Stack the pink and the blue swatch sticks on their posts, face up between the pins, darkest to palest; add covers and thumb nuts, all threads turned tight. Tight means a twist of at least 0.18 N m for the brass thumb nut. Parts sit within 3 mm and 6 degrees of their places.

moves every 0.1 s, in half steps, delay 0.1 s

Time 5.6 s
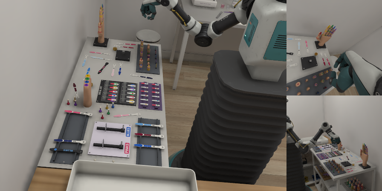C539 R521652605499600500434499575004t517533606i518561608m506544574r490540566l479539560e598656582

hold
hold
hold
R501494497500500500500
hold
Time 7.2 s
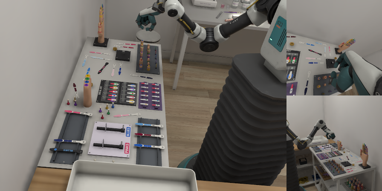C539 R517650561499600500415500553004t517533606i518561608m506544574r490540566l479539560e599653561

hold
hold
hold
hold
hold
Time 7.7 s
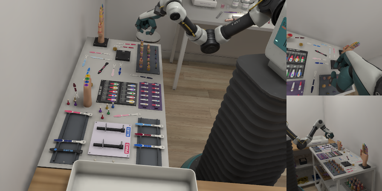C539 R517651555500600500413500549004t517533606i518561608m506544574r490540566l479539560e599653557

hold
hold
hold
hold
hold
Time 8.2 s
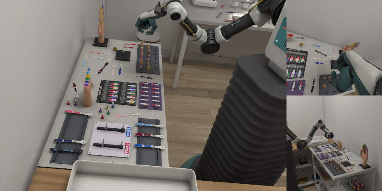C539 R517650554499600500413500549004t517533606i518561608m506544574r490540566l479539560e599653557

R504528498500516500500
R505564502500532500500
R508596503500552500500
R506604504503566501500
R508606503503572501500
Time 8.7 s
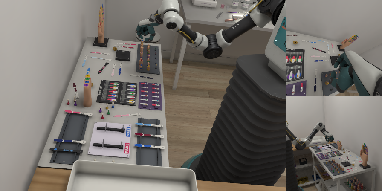C539 R518662555500600499425500566004t517533606i518561608m506544574r490540566l479539560e602658551

R508602503503574501500
R506600504503574501500
R506600504502574499500
R506604504500570500500
R506600504501562502500
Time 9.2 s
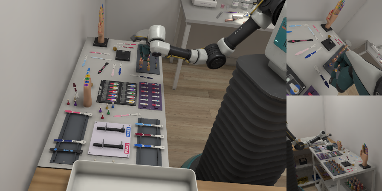C539 R519689556500600501479499598004t517533606i518561608m506544574r490540566l479539560e602661535

R505582502501544502500
R503556501502528499500
R502526499
R504506498500504500500
hold
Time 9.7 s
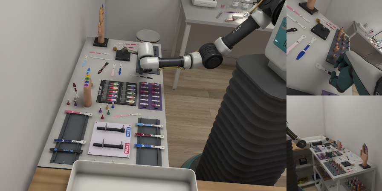C539 R519708557501600502514498599004t517533606i518561608m506544574r490540566l479539560e596657530

R502496499
hold
hold
R502512499
R502526499
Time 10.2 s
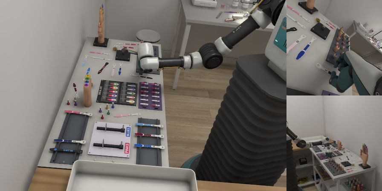C539 R519708557501600502514498599004t517533606i518561608m506544574r490540566l479539560e596657530

R503532497
R501528497
R502520499
R502512499
hold
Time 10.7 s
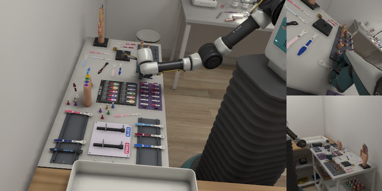C539 R519715557501600502514498599004t517533606i518561608m506544574r490540566l479539560e596657529

hold
Rt500505500i500495500
hold
hold
Rt500499500i500498500
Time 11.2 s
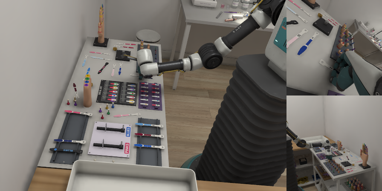C539 R519716557501600502514498599000t517537606i518557608m506543574r490540566l479539560e596657529

Rt500499499i500498499m500500499r500500499l500500499
Rm500500497r500500497l500500497
Rt500502499i500498499
Rm500500497r500500497l501500497
Rm500500497r500500497l501501498
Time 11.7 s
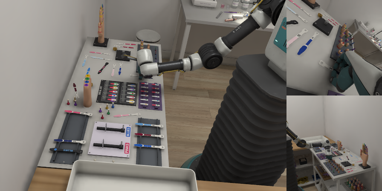C539 R519716557501600502514498599000t517536606i519556607m506544571r490540564l478539557e596657529

Rt501502499m500500497
Rr500501498l500501499
hold
R502488499501498502500m500500499l500500499
R502468499501492502500
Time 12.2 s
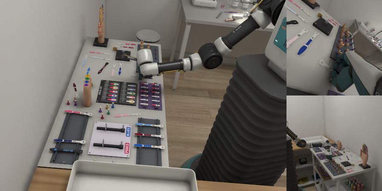C539 R519716557501600502514498599000t518536606i519556607m506544568r490541561l479540555e596657529

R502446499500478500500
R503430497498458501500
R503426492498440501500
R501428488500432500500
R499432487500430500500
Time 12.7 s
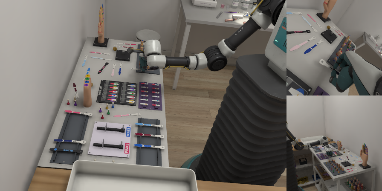C539 R519702556499600501481499598000t518536606i519556607m507544567r490541560l479540554e604662533

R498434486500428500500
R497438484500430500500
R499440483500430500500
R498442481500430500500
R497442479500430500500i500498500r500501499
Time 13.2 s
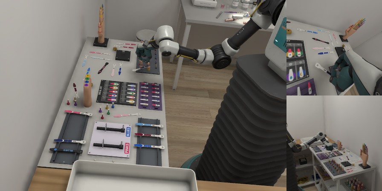C539 R518687552499600500427499568000t518538605i519555607m507544567r490541560l479540554e612665543

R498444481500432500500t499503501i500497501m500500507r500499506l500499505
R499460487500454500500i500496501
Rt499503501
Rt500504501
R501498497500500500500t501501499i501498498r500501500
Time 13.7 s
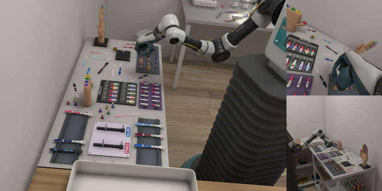C539 R518678549499600500406499535000t517540606i519552609m507543574r490540566l478539559e614662555

R502510499500502500500t500500499i500499499r500500499
R502528504500506500500t500496499i499504499
R499554507500522500500t500493501i499508500r499500500
R498576510500540500500t500494500i499508500r500500501
R498588510500554500500
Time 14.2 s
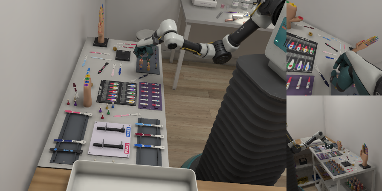C539 R517686551499600500410499545000t517536607i518558608m507544574r490540566l478539559e615663552

R498588510500556500500
R498574505500546500500
R501554502500528500500
R502530499500514500500
hold
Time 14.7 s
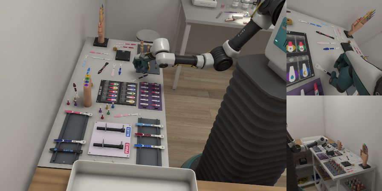C539 R517705552500600500433500574004t517533606i518561608m507544574r490540566l478539559e614666541

R502498499
hold
hold
R503520501
R503540501
R503546501
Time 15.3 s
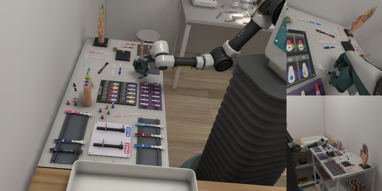C539 R517709553500600500434500575004t517533606i518561608m507544574r490540566l478539559e614666540

R502532499
R502520499
R502512499
R502504499
hold
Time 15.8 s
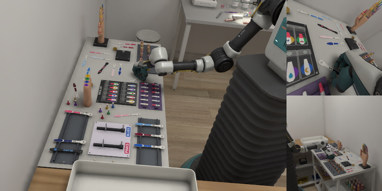C539 R517716553500600500434500575003t517533606i518561608m507544574r490540566l478539559e614666539

hold
Rt500505500i500495500
hold
hold
Rt500499500i500498500
Rt500499499i500498499m500500499r500500499
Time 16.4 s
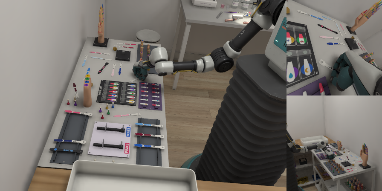C539 R517716553500600500434500575000t517537607i518557608m507544574r490540566l478539559e614666539

Rm500500497r500500497l501500498
Rt501501499i501497499
Rm500500497r500500497l501500497
Ri500498500m500500497r500500497
Rt500503499m500500497l500500498
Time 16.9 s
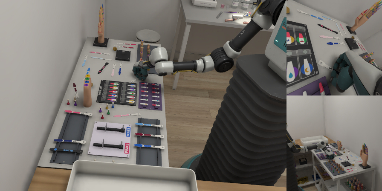C539 R517716553500600500434500575000t518536606i519556607m507544571r491540563l479539557e614666539

Rr499501498l500501498
Rm500500498
R502486499502496499500
R502466499502492499500
R498434496501478502500
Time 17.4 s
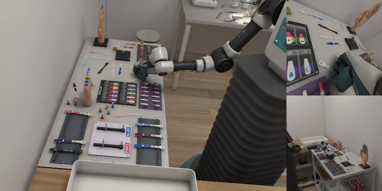C539 R517715553501600500432500574000t517536606i519556608m507544567r490541561l479540554e615666539

R499406492500456500500
R501392488500438500500
R501392484500428500500
R500398480500424500500
R498400477500424500500
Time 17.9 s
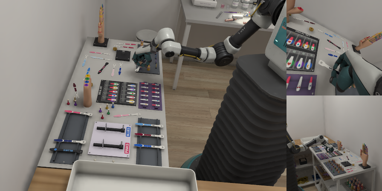C539 R517692550500600501407500536000t517536606i519556608m507544567r490541561l479540554e617665550

R497400475499424498500
R498396472497424499500
R498394472497430499500
R499398474498442501500
R497420479498462501500
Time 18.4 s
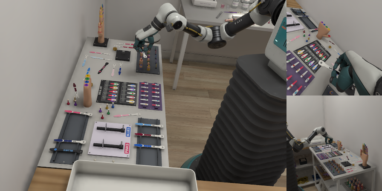C539 R516667544500600501404500473000t517536606i519556608m507544567r490541561l479540554e611652571

R499456487500482500500
Ri500497498r500501499
hold
hold
hold
